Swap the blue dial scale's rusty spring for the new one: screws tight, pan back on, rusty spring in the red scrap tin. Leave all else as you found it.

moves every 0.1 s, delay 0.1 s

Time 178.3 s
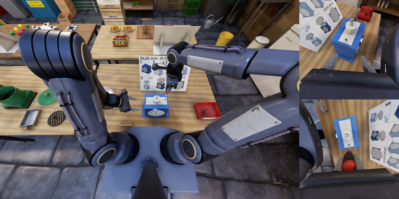C562 R527622332500600500500500600029e573533277 L478653322567572520529500404072e454536294 E500562

R500499499500441500500
R499499499500442500500
R500500499500441500500
R500500499500441500500
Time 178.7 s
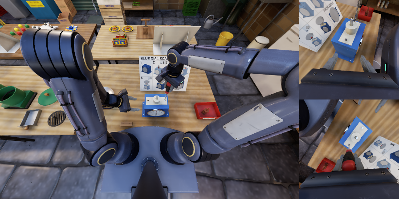C562 R527622333499600500419499559029e576535278 L478654322567572520529500404072e454536295 E500562

R500500499500441500500
R500499499500442500500
R500499499500441500500
R500499499500441500500
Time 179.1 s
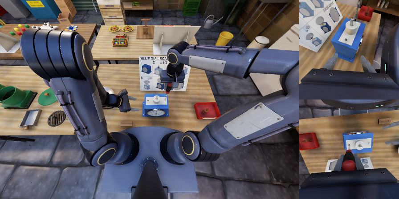C562 R527622333499600500402499479029e578536280 L478654322567572520529500404072e454536295 E500562

R500500499500442500500e508506506
R500500498500441500500
R500500498500441500500
R499499499501442500500
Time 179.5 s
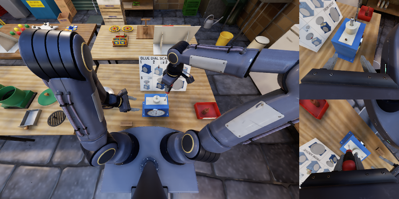C562 R527622332500600499449499414029e581538282 L478653322567572520530500404072e454536294 E500562

R500499499501440500500
R500499499500440500500e510507509
R500500499500441500500
R500500499500442500500
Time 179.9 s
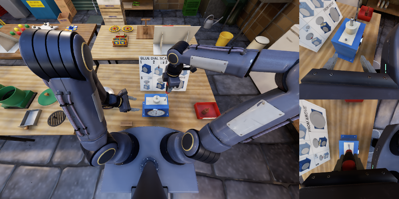C562 R527622333500600499532499405029e584540285 L478654322567572520529500404072e454536295 E500562

R500500498500442500500
R500499499500441500500
R500499499500442500500e512513512
R500499499501441500500
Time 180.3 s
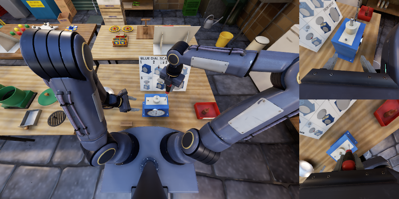C562 R527622332501600499591499459029e588544289 L478653322567572520529500404072e454536295 E500562

R500500499500440500500
R499500499500440500500
R499499499500441500500
R500499499500442500500e514521517
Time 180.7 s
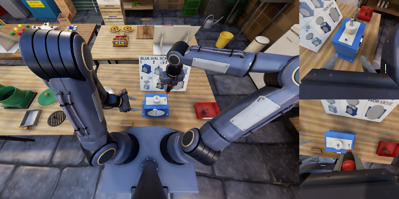C562 R527622332501600500591499541029e593550294 L478653322567572520529500404072e454536294 E500562

R500500499500445500500
R500501499500465500500
R500503499
R499504499500498500500
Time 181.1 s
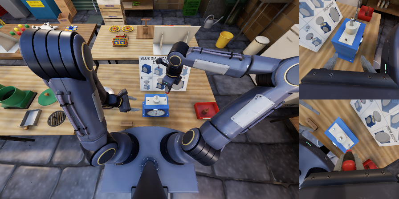C562 R527623332501600501558499581029e597556299 L478653322567572520529500404072e454536294 E500562

R499504499500504500500
R500502499500523500500
R500502499500544500500
R500503499500557500500
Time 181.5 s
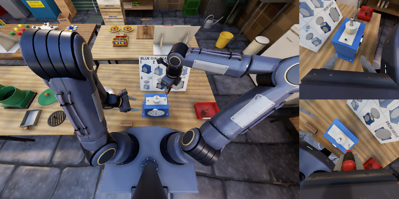C562 R526623333500600500580500560029e595553297 L478654322567572520529500404072e454536295 E500562

R500503498500560500500
R500503498500560500500e488484487
R500503499500560500500
R500503499500560500500
